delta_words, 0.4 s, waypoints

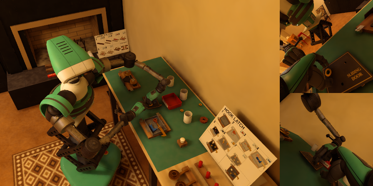R -11 1318 1282, 48 69 54, 45 -73 52, 20, tips 15 22 124, 15 71 125, 6 43 74, -10 40 66, -21 40 59. L 45 1350 1357, -1 100 0, 96 1 28, 42, tips 15 -19 124, 23 -75 126, 6 -75 126, -10 -41 66, -22 -39 60. Base. Camera 1389, -2 68 74, 100 3 0

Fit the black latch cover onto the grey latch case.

R right 2 down 15 away 2 tipaway 0 open 1t500500500i500500500m500500499r500500499l499500499 L right 0 tipaway 0 close 1t500500500i500500500r500501501l500500500 B500500500
